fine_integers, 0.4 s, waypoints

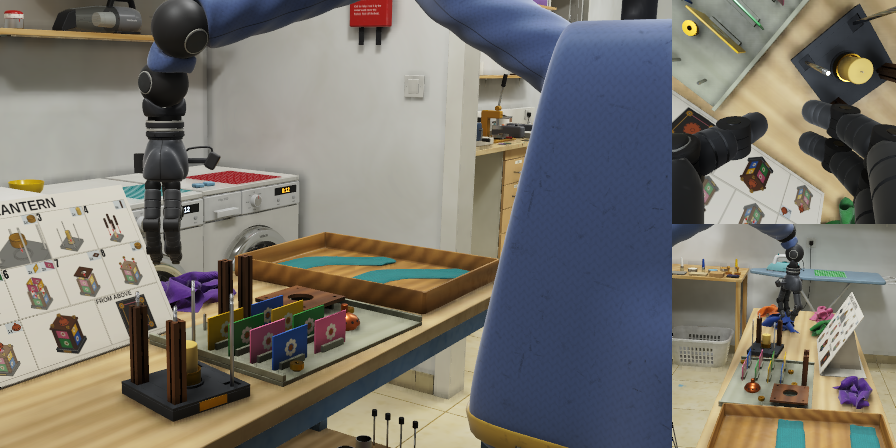R 754 71 208, -3 1 -100, -62 78 2, 28, tips 0 -26 176, 15 25 178, -15 25 178. Camera -242 975 506, 58 -79 -19, -80 -59 2
75387,7123,20806,10282,-29462,-295,2785,0,-2577,17603,1517,2453,17778,-1517,2462,17769

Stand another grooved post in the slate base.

81534,-8120,19379,11119,-29281,-10,2820,0,-2670,17603,1517,2460,17772,-1517,2469,17763
